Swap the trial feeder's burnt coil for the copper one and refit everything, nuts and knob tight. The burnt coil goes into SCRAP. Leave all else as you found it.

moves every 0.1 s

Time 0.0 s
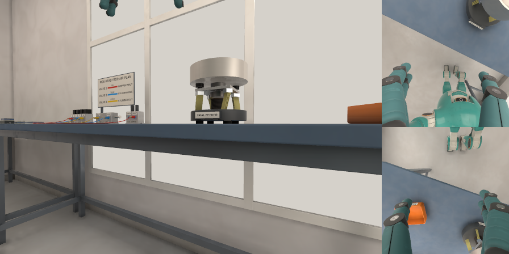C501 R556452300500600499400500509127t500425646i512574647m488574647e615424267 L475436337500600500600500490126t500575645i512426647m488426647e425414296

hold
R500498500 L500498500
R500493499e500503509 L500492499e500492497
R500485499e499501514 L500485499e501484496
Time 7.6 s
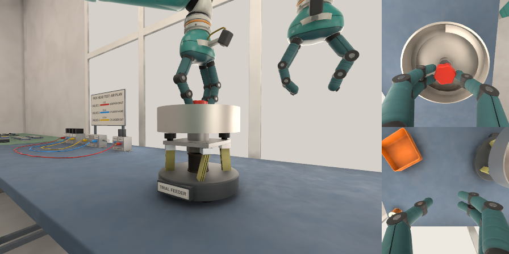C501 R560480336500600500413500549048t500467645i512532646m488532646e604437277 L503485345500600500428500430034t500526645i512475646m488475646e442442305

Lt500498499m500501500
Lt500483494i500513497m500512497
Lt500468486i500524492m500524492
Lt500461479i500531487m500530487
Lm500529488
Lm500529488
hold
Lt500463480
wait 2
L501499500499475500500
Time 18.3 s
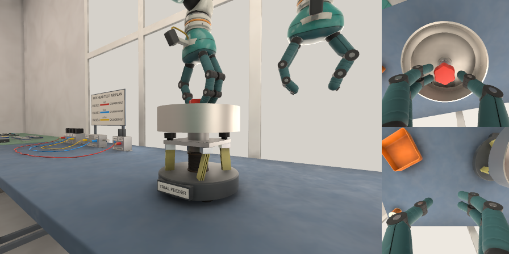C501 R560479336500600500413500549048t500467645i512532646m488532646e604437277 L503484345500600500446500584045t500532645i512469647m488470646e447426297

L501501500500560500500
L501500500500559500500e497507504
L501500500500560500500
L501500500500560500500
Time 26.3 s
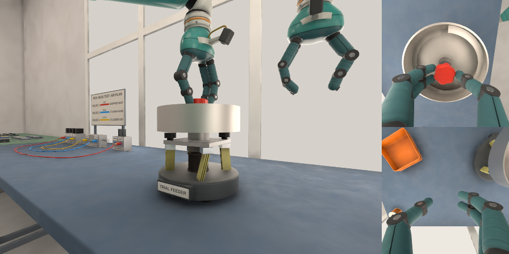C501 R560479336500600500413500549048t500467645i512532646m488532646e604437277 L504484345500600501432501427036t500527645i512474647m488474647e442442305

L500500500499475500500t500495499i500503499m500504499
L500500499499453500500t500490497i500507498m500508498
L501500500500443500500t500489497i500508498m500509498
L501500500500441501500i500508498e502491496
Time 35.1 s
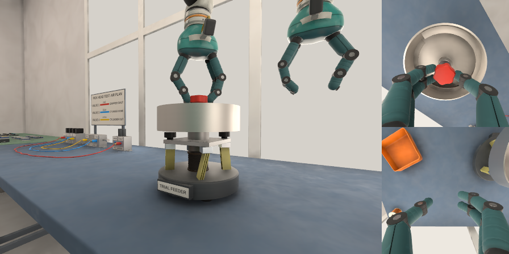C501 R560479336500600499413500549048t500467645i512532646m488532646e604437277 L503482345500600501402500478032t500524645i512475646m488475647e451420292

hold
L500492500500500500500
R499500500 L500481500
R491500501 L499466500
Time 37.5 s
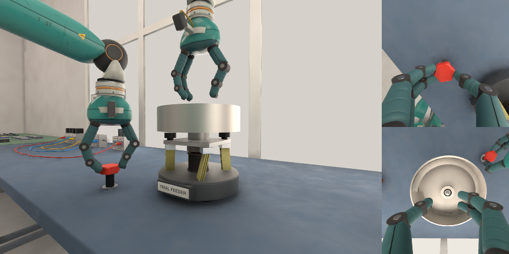C501 R504482343500600499413500549048t500467645i512532646m488532646e558437292 L455520344499600500588501547032t500524645i512474646m488476646e403444294

L500506499t500501500i500499500m500499500
Lt500502500i500498500m500498500
L500505500t500503500i500497500m500497500
Lt500504500i500496500m500495500
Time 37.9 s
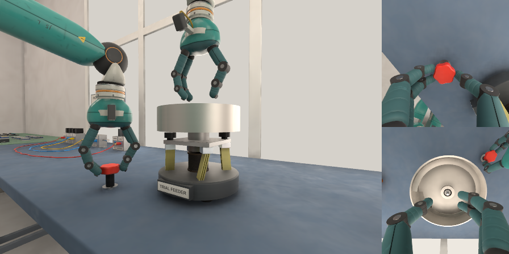C501 R504482343500600499413500549048t500467645i512532646m488532646e558437292 L455521344499600499588501547036t500526645i512472646m488473646e403445295

Lt500507500i500495500m500495500
Lt500505500i500497500
Li500499500
L500498500
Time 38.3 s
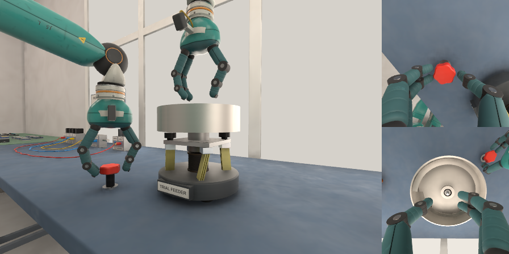C501 R504482343500600499413500549048t500467645i512532646m488532646e558437292 L455521344500600499588501547046t500532645i512468646m488469646e403445295

R500500503 L500489500
R500501506 L500477500
R499513505 L497460502
R499526503 L493449504500503500500t500496500i500504500m500504500
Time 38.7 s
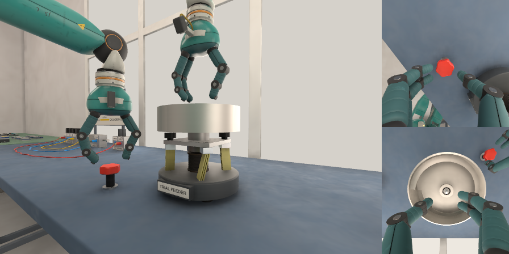C501 R504484344500600499413500549048t500467645i512532646m488532646e556438293 L455512344500600500588501547047t500532645i512468646m488469646e402442293

R500532502 L490452506500520500500t500495500i500510500m500510500e498486492
R500531501 L488463506500537500500t500495500m500506500e498490494
R500524500 L489472506500545500500t500495500i500504500m500505500
R500515500t500504500i500496500m500496500 L490478505500547500500t500495500i500503500m500504500
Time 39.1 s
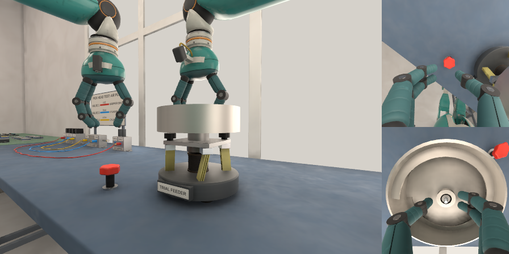C501 R504496345500600499413501549048t500467645i512532646m488532646e559444295 L450495346500600500600500504034t500527645i512477646m488475646e401438290

R500508500t500508500i500493500m500493500 L491483504500548501500t500497500m500502500
Rt500508498i500494499m500494499 L494487503500544501500t500488497i500510498m500510498
Rt500520494i500485496m500485496 L497493502500528500500t500496499i500502500m500503499
Rt500530488i500477493m500476493 Lt500487496i500508498m500510497
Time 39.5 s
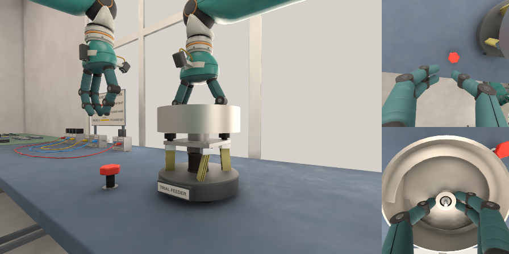C501 R504498345500600499413500549034t500474644i512525645m488525645e560445295 L448489348500600500585500448019t500518644i512482645m488482645e401439290

Rt500529488i500477493m500478493 Lt500504501i500497501m500497501
Rt500528488i500477493m500478493 Li500497501
Ri500477492m500478493
hold
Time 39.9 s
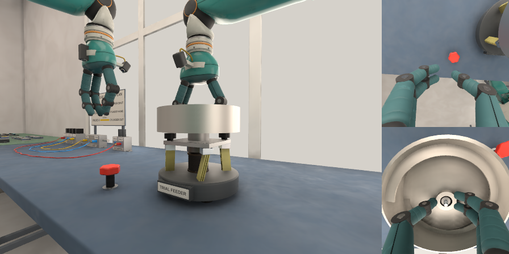C501 R504498345500600499413500549031t500476644i512524645m488523645e560445295 L447489348500600500585500447024t500521645i512480646m488480646e401439290

R500500500i500477492
R500494500
R500484500
R501467500e493482493
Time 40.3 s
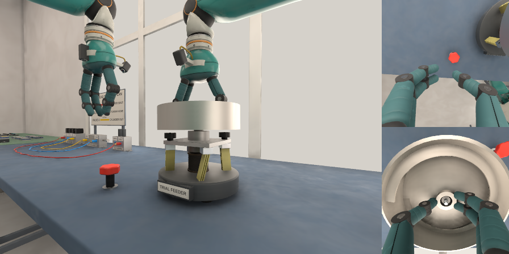C501 R504497345500600499413501549031t500476644i512524646m488523646e559444295 L447489348500600500585500447025t500522645i512479646m488479646e401439290

R503455499 L501499499e502497500
R510456498 L508500498e506494501
R520467498 L519500497500501500500e510495504
R535484498 L534502495
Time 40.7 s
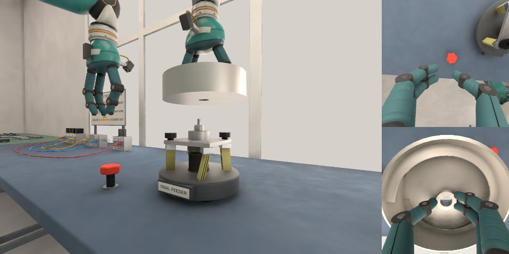C501 R507480344500600499413500549031t500476644i512524646m488523646e559436292 L450489347500600500585500447026t500522645i512479646m488479646e403437291

R545497498 L547502493
R550509497 L555503491
R550514497 L558502490
R547519497e544508491 L553501490e535495510
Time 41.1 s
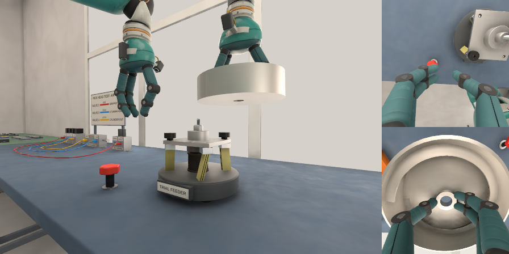C501 R529482343500600499413500549031t500476644i512524646m488523646e578437290 L473490344499600500584501446026t500522645i512479646m488479646e416436297

R544524497e539509490 L545502492
R538532497e534512491 L532501494
R532538498 L520501496
R525543499 L509500498
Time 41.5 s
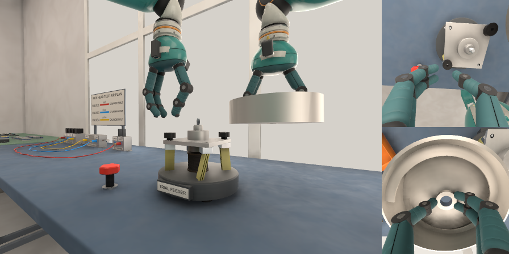C501 R546496343500600499413500549031t500476644i512524646m488523646e594443286 L488490342499600500585501447026t500522645i512479646m488479646e426435300

R519546499
R516547499
R515546499e512517498
R512543499 L500500500
